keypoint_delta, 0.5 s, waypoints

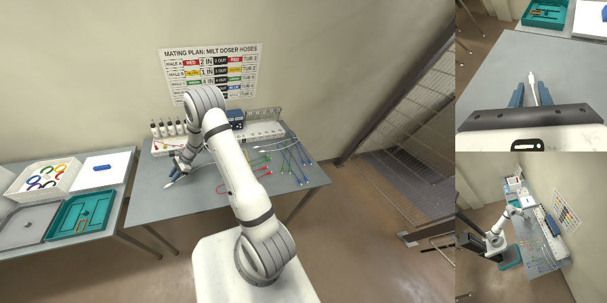R -296 691 452, -60 70 -38, -55 -1 84, 28. Base. Head -17 47. Camera 747, 0 73 68, 100 0 0

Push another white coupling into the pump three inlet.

R472535489511501493505501489 B500500500 E500499
